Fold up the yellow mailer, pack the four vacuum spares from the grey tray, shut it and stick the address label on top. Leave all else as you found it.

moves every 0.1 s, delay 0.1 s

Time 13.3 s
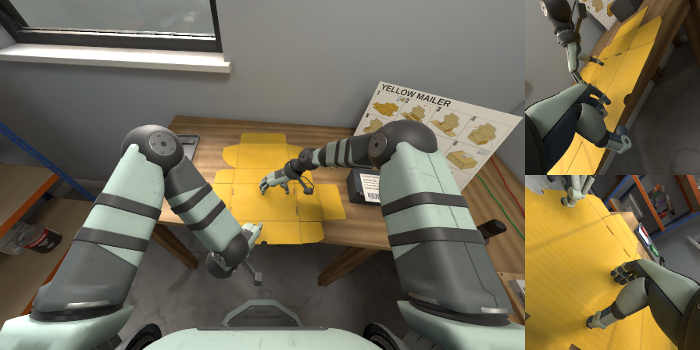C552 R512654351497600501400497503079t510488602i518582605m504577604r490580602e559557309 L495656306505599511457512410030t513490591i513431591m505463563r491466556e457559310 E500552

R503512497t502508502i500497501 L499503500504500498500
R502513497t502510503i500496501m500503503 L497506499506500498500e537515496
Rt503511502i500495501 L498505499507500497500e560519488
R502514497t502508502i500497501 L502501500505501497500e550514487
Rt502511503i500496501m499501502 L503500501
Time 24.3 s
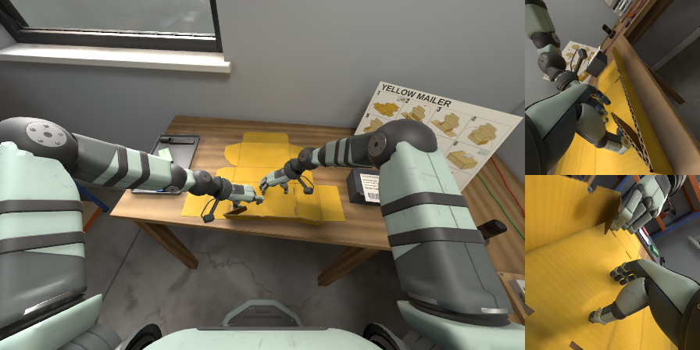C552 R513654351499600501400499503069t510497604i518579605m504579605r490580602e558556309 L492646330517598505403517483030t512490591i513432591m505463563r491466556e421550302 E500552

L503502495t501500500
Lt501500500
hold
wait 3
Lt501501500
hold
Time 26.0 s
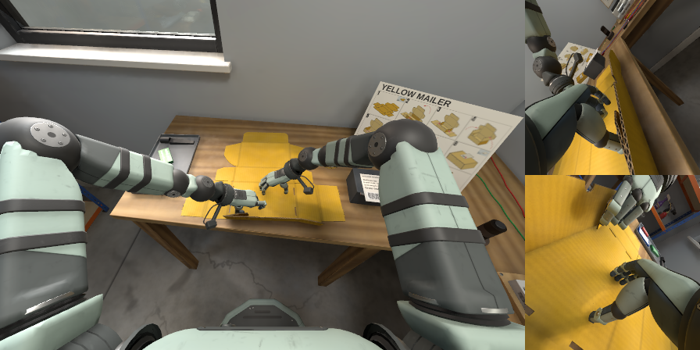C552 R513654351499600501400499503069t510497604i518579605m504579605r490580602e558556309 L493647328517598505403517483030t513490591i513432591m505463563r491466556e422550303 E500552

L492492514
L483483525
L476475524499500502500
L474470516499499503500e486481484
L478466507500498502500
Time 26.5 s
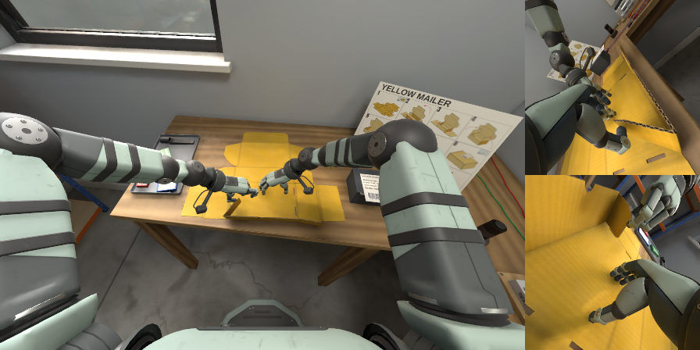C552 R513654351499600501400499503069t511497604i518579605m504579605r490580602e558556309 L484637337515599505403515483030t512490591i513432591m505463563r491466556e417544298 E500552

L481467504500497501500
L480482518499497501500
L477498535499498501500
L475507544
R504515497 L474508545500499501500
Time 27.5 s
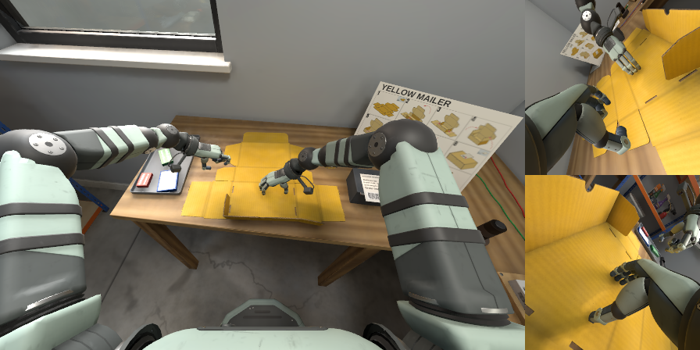C552 R513654351499600501400499503069t511497604i518579605m504579605r490580602e558556309 L462637367512599504404513477030t512490591i513432591m505463563r491466556e417555302 E500552

hold
hold
L501500500
hold
L501503502
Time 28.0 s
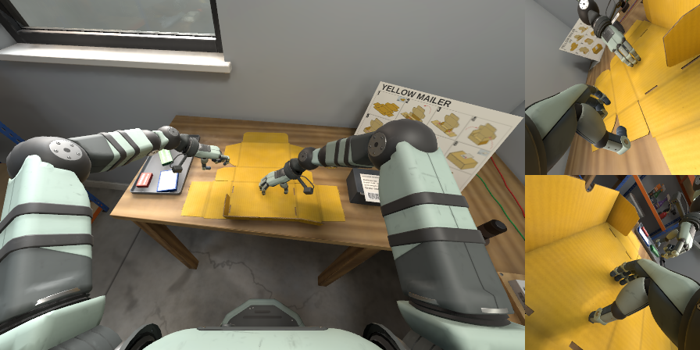C552 R513654351499600501400499503069t511497604i518579605m504579605r490580602e558556309 L461640370512599505404513476030t512490591i513432591m505463563r491466556e418560304 E500552

L502516506500499500500
L502530511500498500500
L500536514499498500500
L499533514500498500500
L499520508
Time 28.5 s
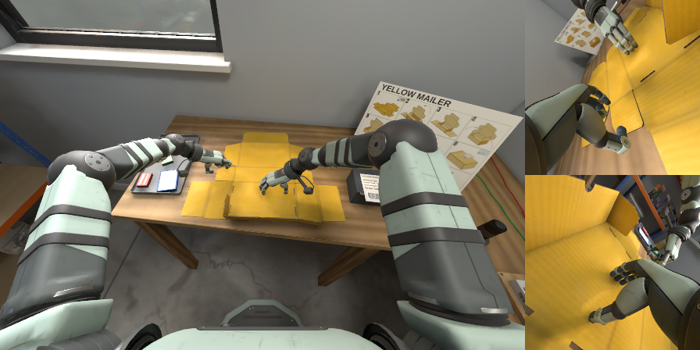C552 R513654351499600501400499503069t511497604i518579605m504579605r490580602e558556309 L461652374512599505404513474030t512490591i513432591m505463563r491466556e422571307 E500552

L500507502500499500500
hold
L501500500
hold
hold
R504514495499500499500 L499500498 B501502497
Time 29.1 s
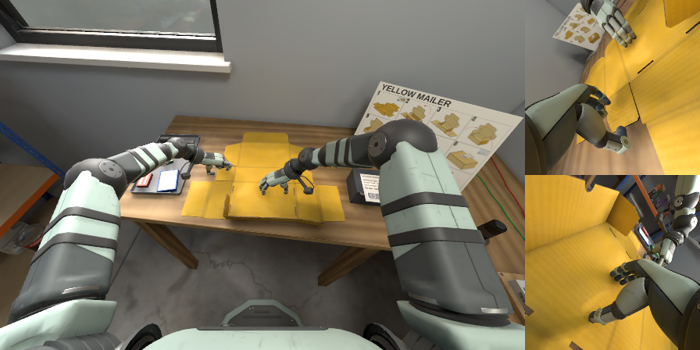C552 R513654351499600501400499503069t511497604i518579605m504579605r490580602e558556309 L461655376512599505405513473030t512490591i513432591m505463563r491466556e423576308 E500552

R503514494499499499500 L498500495500498500500 B503504493
R502514493498498499500 L497500493 B505507490
R502514493 L496501493500498500500 B505507490
R502514494 L498500495 B503505492
R503514496499500499500
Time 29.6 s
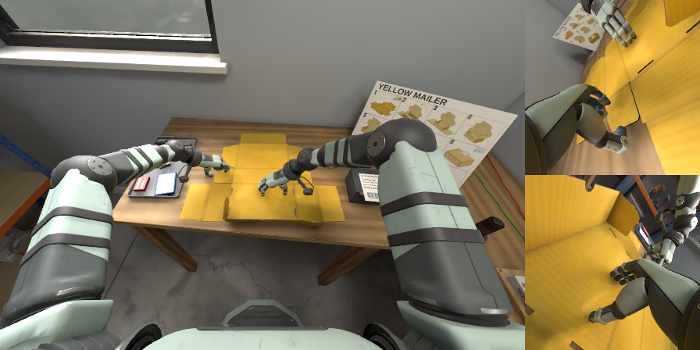C552 R512654350499600501400499500069t510497604i518579605m504579604r490580602e558556309 L459655373512599505405513470030t512490591i513432591m505463563r491466556e421573306 E500552

hold
L501500500
hold
hold
hold
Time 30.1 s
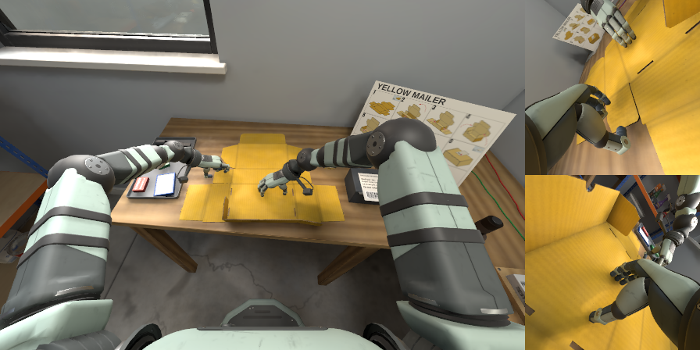C552 R512654350499600502400499500069t510497604i517579605m503579605r490580602e557556309 L459655372512599506405513470030t512490591i513432591m505463563r491466556e420573306 E500552

L501501500
L501503500
L501505500499500500500
L501506500
L501506499
L501506499499500500500
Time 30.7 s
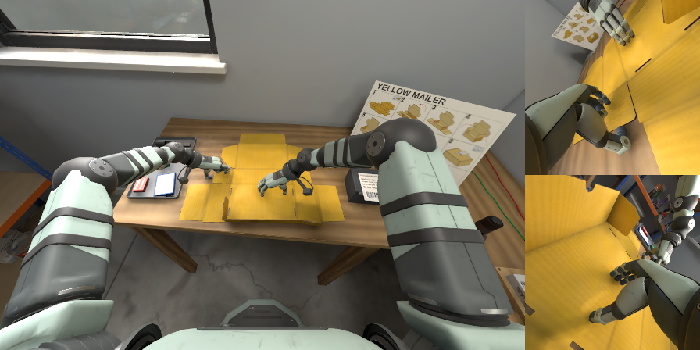C552 R512654350499600502400499500069t510497604i517579605m503579605r490580602e557556309 L459657372512599505406513470030t512490591i513432591m505463563r491466556e421574306 E500552

L501500500500500500500
Lt501500500
L501500501500500500500
hold
hold
hold
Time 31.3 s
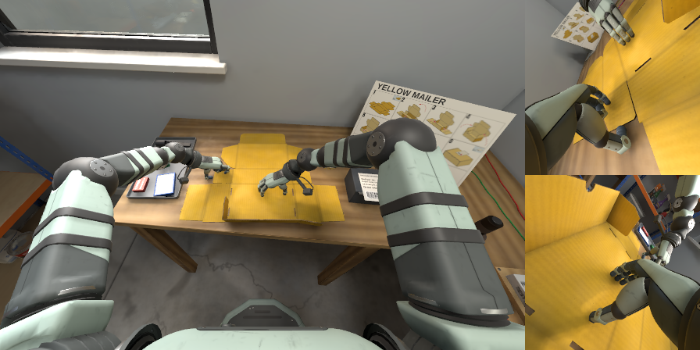C552 R512654350499600502400499500069t510497604i517579605m503579605r490580602e557556309 L459657373512599505406513470030t513490591i513432591m505463563r491466556e421575306 E500552

L502500499
L505500499499500500500
L508500500
L509500501499501501500
L510500500t500499500
L508500500
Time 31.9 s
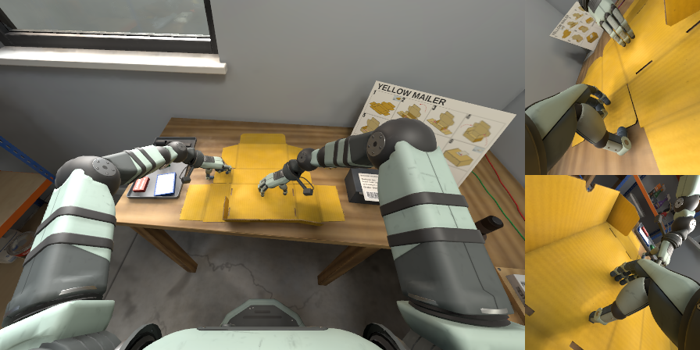C552 R512654350499600502400499500069t510497604i517579605m503579605r490580602e558556309 L461657372511599503405511470032t513492591i513432591m505463563r491466556e423574307 E500552

L506501500500500499500t500497499
L505501500
Lt501496498
L506501500t501495498
hold
hold
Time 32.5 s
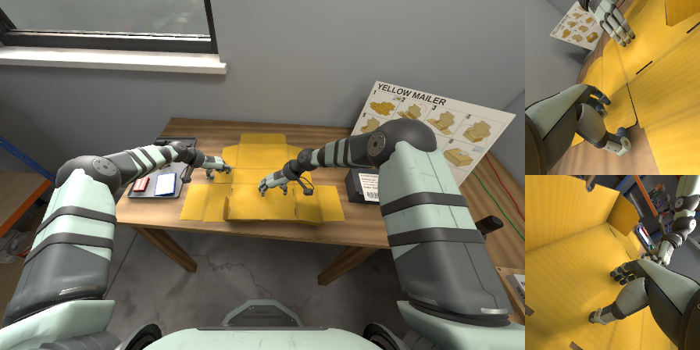C552 R512654350499600502400499500069t510497604i517579605m503579605r490580602e558556309 L461657372511599503405512470031t512491591i513432591m505463563r491466556e423574307 E500552

L508493500t501495498
L509485500
L513477500
R504514496 L518473499t502496498
L526472499t503496498
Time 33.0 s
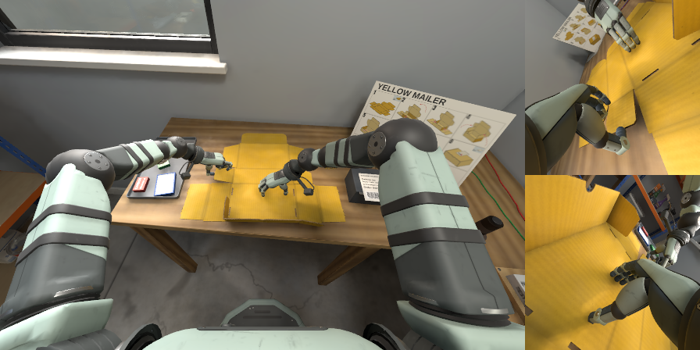C552 R513654350499600502400499500070t511496604i517578605m503578605r490580602e559556309 L464648373511599504405512470030t511490591i513432591m505463563r491466556e423567307 E500552

L532476499
L537484499
L536492499
L524500499
R504515497498500499500 Lt502502500
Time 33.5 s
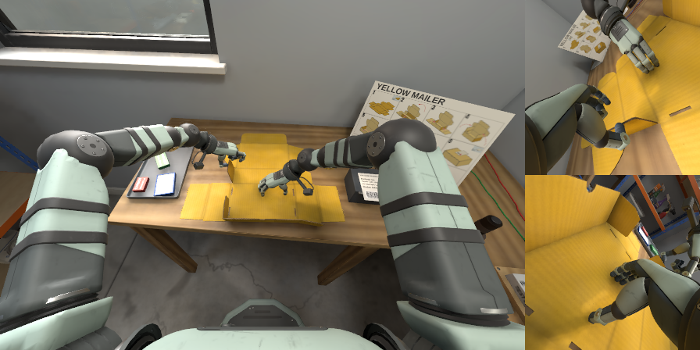C552 R512654350499600502400499500070t511497604i517579605m503579605r490580602e557556309 L477639372511599504405512470025t513485589i513432591m505463563r491466556e428560308 E500552

L501504500t501504501
Lt501505501
R504514496 Lt501505501
L501505500t501505501
L510507499
